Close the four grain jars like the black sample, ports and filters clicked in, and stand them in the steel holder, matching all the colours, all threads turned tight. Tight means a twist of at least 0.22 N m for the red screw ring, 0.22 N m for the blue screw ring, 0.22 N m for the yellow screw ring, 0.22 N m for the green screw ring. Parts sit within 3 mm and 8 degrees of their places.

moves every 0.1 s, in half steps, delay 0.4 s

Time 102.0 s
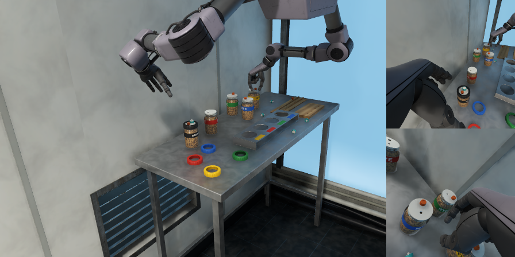C523 R573630687500600500406500535012t515528625i522565626m505544574r489540566l473538559e653572623 L470589562549587508516500401096t515512623i526395624m505394625r484394622l460398603e498531471

Rt500496501i501506501m500500504
Rt499484502i502519502m500504522
Rt500471501i503531501m500527543
Rt500466498i503531498m500552545
Rt501474496i502522496m500556528
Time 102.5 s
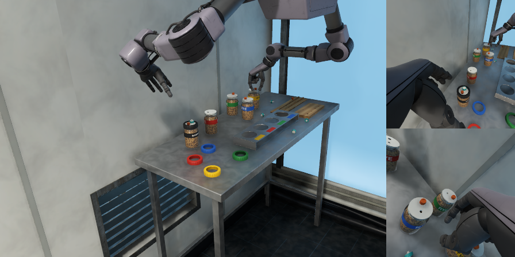C523 R573630687500600500406500535013t515527625i522566626m505543575r489540566l473538559e653572623 L470589562549587508516500401096t515512623i526395624m505394625r484394622l460398603e498531471

Rt500486497i501511497m500536508
Rm500518500
hold
hold
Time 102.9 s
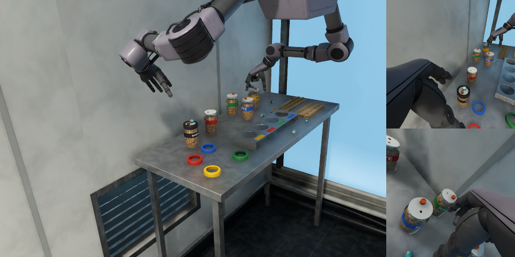C523 R573630687500600500406500535086t515493625i525600626m505589625r489540566l473538559e653573623 L470589562549587508516500401096t515512623i526395624m505394625r484394622l460398603e498531471

hold
R504494502500502500500t500506502i500498501m500498500
R511488503t500510501i499495501m500495500
R524490508500504500500t500512501i499492501m500492500
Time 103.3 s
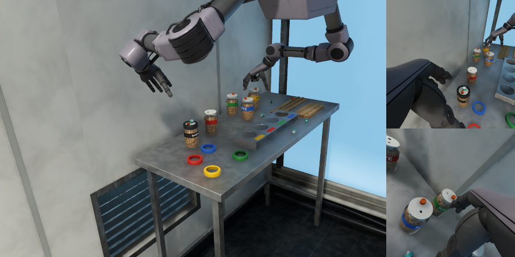C523 R573630687500600500406500535096t515488623i526606624m505606625r489540566l473538559e653573623 L470589562549587508516500401096t515512623i526395624m505394625r484394622l460398603e498531471

R536496512500506500500t500512500i499491500m500490500
R552504517500510500500t500510500i499490500m500489500
R563512520500514500500t500511500i499490500m500489500
R571520523500518500500t500511500i499489500m500489500
R576524525500518500500t500511500i499489500m500489500
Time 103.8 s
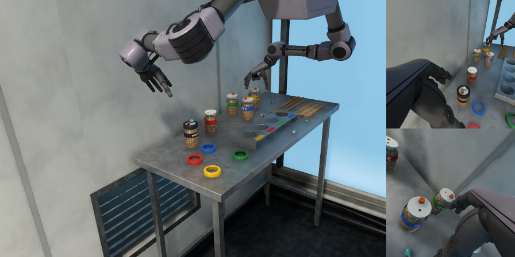C523 R577629688500600500407500537085t515499625i525598626m505600625r489540566l473538559e659570625 L470589562549587508516500401096t515512623i526395624m505394625r484394622l460398603e498531471

R576526528500520500500t500511500i499489500m500489500
R573526531500520500500t500510500i499489500m500489500
R571528538500522500500t500509500i499489500m500489500
R569528542500522500500t500504500i500496500m500492500
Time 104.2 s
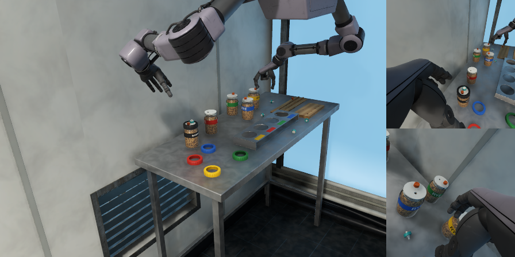C523 R590632693500600500412500547059t515512625i524585626m505586625r489540566l473538559e671561630 L470589562549587508516500401096t515512623i526395624m505394625r484394622l460398603e498531471

R564528547500522500500t500503499i500497499m500497499r500500499
R561528550501522499500t500499500i500498500m500499500r500499500
R556528554501522499500t500502500i500495500m500496500r500500501
R555528558501522499500t500502500i500499500m500498500r500501500
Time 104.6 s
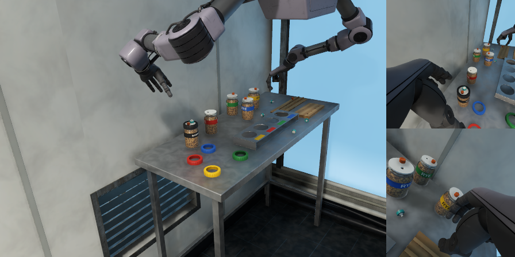C523 R606637700500600499420500559034t515523625i523572626m505573626r489540566l473538559e678554634 L470589562549587508516500401096t515512623i526395624m505394625r484394622l460398603e498531471

R552526561500522500500t500501500i500499500m500499500r500501500
R550526562500522500500t500501500i500499500m500499500
R548526562501520499500t500505499i500496499m500497499r500500499
R542526562501518499500t500501500i500499500m500499500r500499500
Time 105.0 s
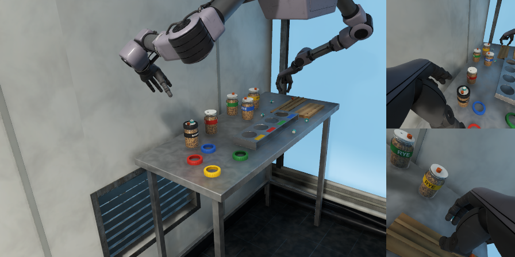C523 R618643711500600499430500571029t515525624i522568625m505569625r489540566l473538559e677553639 L470589562549587508516500401096t515512623i526395624m505394625r484394622l460398603e498531471

R536522556501516499500
R531518550501512499500
R528516542501510499500
R523514536500508500500
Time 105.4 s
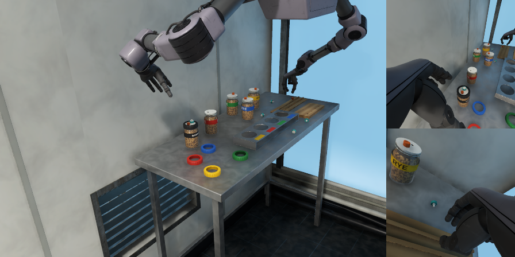C523 R629649724500600499442500581023t515528624i522566625m505567625r489541566l473538559e672555645 L470589562549587508516500401096t515512623i526395624m505394625r484394622l460398603e498531471

R516512526500506500500
R511508520501504499500
R507504510
R504502504
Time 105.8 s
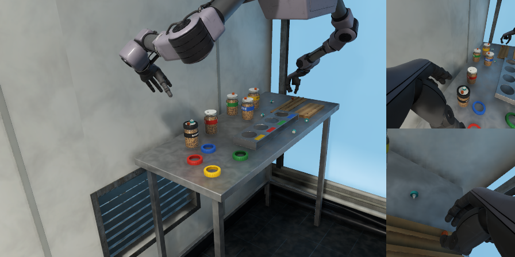C523 R635652734500600500449500586025t515527624i522567625m505567625r489540566l473538559e666557650 L470589562549587508516500401096t515512623i526395624m505394625r484394622l460398603e498531471

hold
hold
hold
R500502500
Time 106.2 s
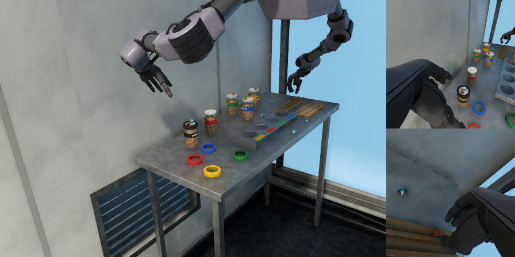C523 R637654737500600500451500587025t515527624i522567625m505567625r489540566l473538559e664558652 L470589562549587508516500401096t515512623i526395624m505394625r484394622l460398603e498531471

R499504499
R497506497
R499508499
R499510499
R497508500
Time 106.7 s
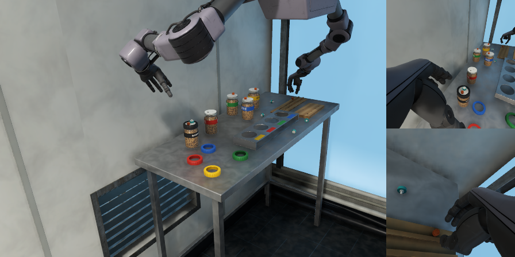C523 R637654737500600500451500587025t515527624i522567625m505567625r489540566l473538559e663558652 L470589562549587508516500401096t515512623i526395624m505394625r484394622l460398603e498531471

R496508498
R499510499
R499510499
R499510499
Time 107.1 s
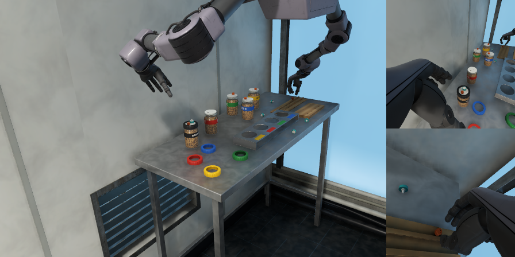C523 R637656737500600500451500587025t515527624i522567625m505567625r489540566l473538559e662559652 L470589562549587508516500401096t515512623i526395624m505394625r484394622l460398603e498531471

R497510500
R499510499
R497510500
R499510499
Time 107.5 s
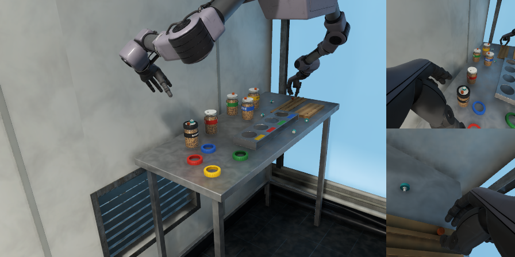C523 R637658737500600500451500587025t515527624i522567625m505567625r489540566l473538559e660560652 L470589562549587508516500401096t515512623i526395624m505394625r484394622l460398603e498531471

R499510499
R497512497
R497510500
hold
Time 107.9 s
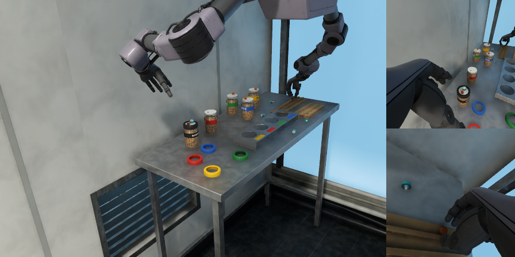C523 R636660736500600500451500587025t515527624i522567625m505567625r489540566l473538559e657561653 L470589562549587508516500401096t515512623i526395624m505394625r484394622l460398603e498531471

R500500500
hold
hold
Rt500503500i500497500m500497500
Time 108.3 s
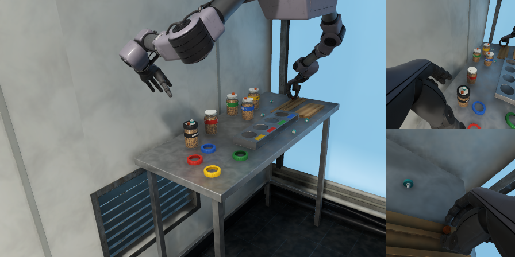C523 R636662736500600500451500587025t515527624i522567625m505567625r489540566l473538559e655562653 L470589562549587508516500401096t515512623i526395624m505394625r484394622l460398603e498531471

Rt500504500i500495500m500495500
Rt500504500m500495500
Rt500504500i500495500m500495500
Rt500504500i500495500m500495500
Rt500504500i500495500m500495500
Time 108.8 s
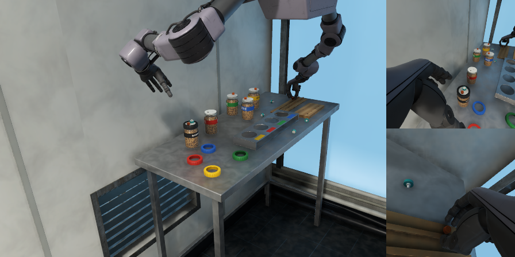C523 R636662736500600500451500587023t515528624i522566625m505566625r489540566l473538559e656562653 L470589562549587508516500401096t515512623i526395624m505394625r484394622l460398603e498531471

Rt500504500i499495500m500495500
Rt500502500i499494500m500495500
Rt500503499i500498499m500499499
Rt501509497i500497498m500498498r500501499l500500499
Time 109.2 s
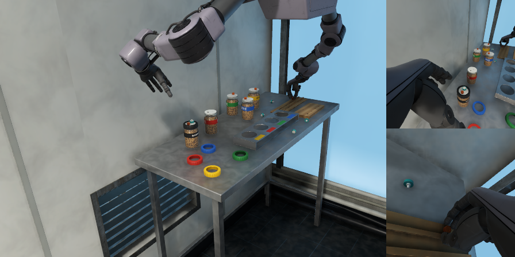C523 R636662736500600500451500587012t515533624i522560625m505559625r489540566l473538559e656562653 L470589562549587508516500401096t515512623i526395624m505394625r484394622l460398603e498531471

Rt501515495i500496497m500496497r500500497l500500497
hold
Rt501510497i500496499m500496499r500500497
Rr500500497l500500498
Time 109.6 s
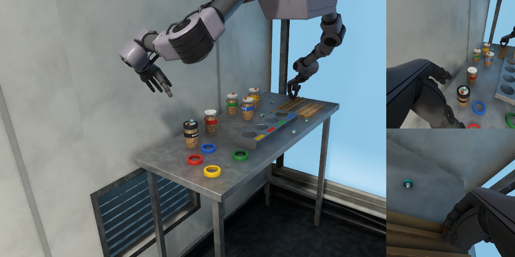C523 R636662736500600500451500587008t515533625i521556626m505556625r489540566l473538559e656562653 L470589562549587508516500401096t515512623i526395624m505394625r484394622l460398603e498531471

Rt502510497l500500498
R500492500m500496498r500500497l500500498
R500482500499498499500t501504499i500496499m500496498l500501498
R499464499500496500500r500501497l500501498
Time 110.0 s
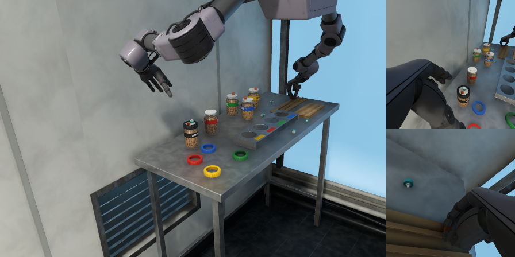C523 R636662736500600500451500587006t514535624i521556625m505556625r489540562l473538556e656562653 L470589562549587508516500401096t515512623i526395624m505394625r484394622l460398603e498531471

R492446494500492500500l500501498
R471434478499484501500t500505498i500496498m500496498r500501498l500501498
R443430463499476501500t501507498r500501498
R420442447499470501500t501508497i500495498m500495497l500501499
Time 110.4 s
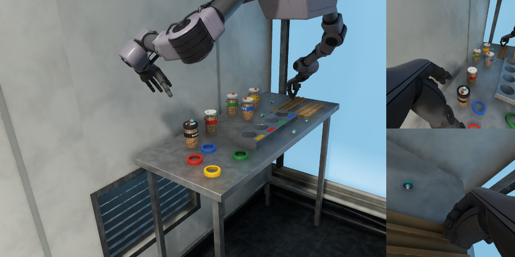C523 R636659736500600500450500587000t516540623i521554625m505555625r489540559l473538554e660560652 L470589562549587508516500401096t515512623i526395624m505394625r484394622l460398603e498531471

R407456436499466501500t501509497r500501499l500501499
R396468430499464501500m500494497r500501500
R395476429499462501500r500501500
R395482429499460501500
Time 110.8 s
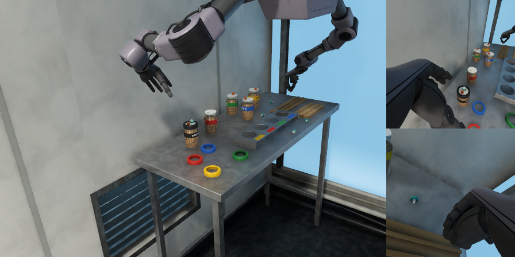C523 R628646731500600500439500580000t516540623i521553624m505554624r488542556l472539552e672554648 L471589562549587508516500401096t515512623i526395624m505394625r484394622l460398603e498531471

R392484429499458501500
R393486430499458501500
R393486430499458501500
R392486429499458501500
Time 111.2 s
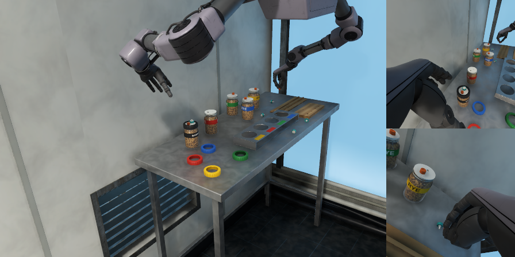C523 R606639716500600500421501561000t516541623i521553624m505554624r488543556l472540551e670558643 L470589562549587507516500401096t515512623i526395624m505394625r484394622l460398603e498531471

R391484427499458501500
R396484430499460501500
R397486432499462501500
R393486430497464500500t500506498i500497499m500495497
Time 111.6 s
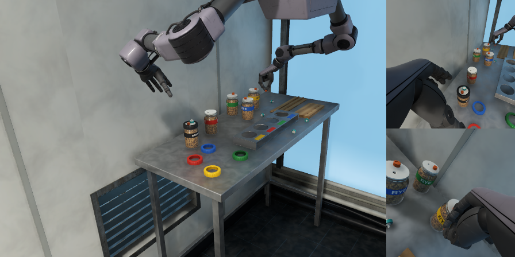C523 R584636701501600500406501534000t516541623i521553624m505554624r488543556l472540551e658568636 L471589562549587507516500401096t515512623i526395624m505394625r484394622l460398603e498531471

R397486432499466499500t500504499m500495498
R411488441500472500500i500498500m500496498
R425490450500478500500
R446492463500484500500
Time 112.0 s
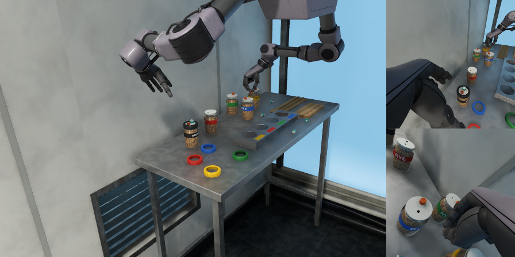C523 R562633687500600499400500506000t516541623i521553624m505554624r488543556l472540551e637577627 L471589562549587507516500401096t515512623i526395624m505394625r484394622l460398603e498531471

R463494475500490500500
R482498487i500498499
R490498495499498501500
R497500500
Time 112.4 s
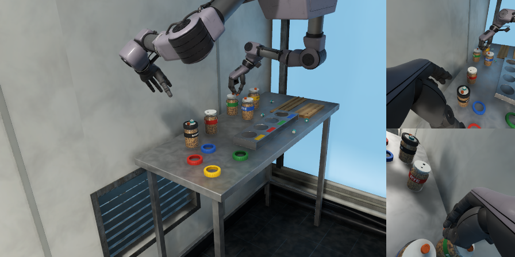C523 R544631675501600500401501487000t515540623i521553625m505554625r488543556l472540551e619579620 L470589562549587507516500401096t515512623i526395624m505394625r484394622l460398603e498531471

hold
hold
hold
hold
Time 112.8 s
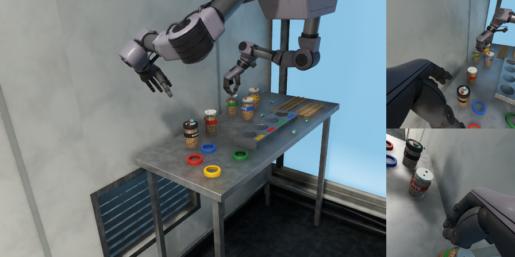C523 R540630672500600499401500484000t515540623i521553625m505554625r488543556l472540551e616579618 L470589562549587508516500401096t515512623i526395624m505394625r484394622l460398603e498531471

B500507500
B500520500
B500536500
B500548501
B500557501
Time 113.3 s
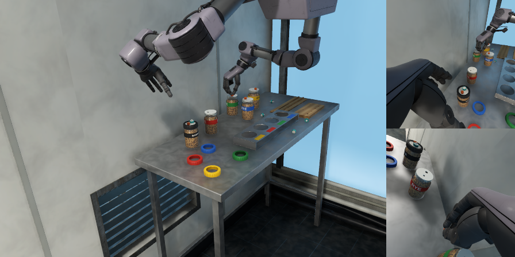C523 R540630672500600499401500484000t515540623i521553625m505554625r488543556l472540551e616579618 L470589562549587508516500401096t515512623i526395624m505394625r484394622l460398603e497531471

B500561500
B499563500
B499558501
B500549501
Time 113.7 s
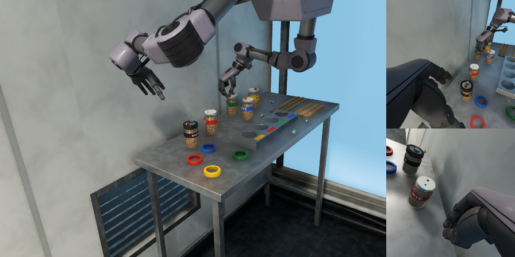C523 R530630660500600499401500484000t515540623i521553625m505554625r488543556l472540551e604579604 L460589549549587507516499401096t515512623i526395624m505394625r484394622l460398603e485531457

B500537500
B500525500
B500510500
hold
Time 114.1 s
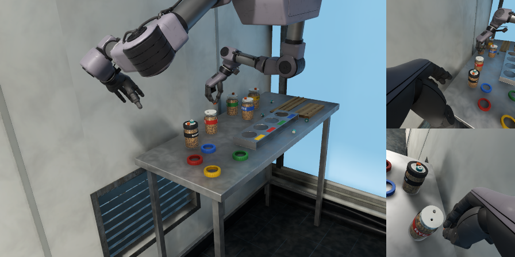C523 R513630640500600499401500483000t515540623i521553625m505554625r488543556l472540551e587579586 L443589530549587508516500401096t515512623i526395624m505394625r484394622l460398603e470531438

hold
hold
hold
hold
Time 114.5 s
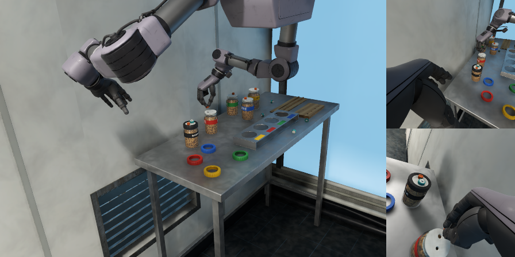C523 R507630634500600499401500484000t515540623i521553625m505554625r488543556l472540551e583579581 L437589523549587508516500401096t515512623i526395624m505394625r484394622l460398603e465531433

hold
R500504500
R501510499
R500516497
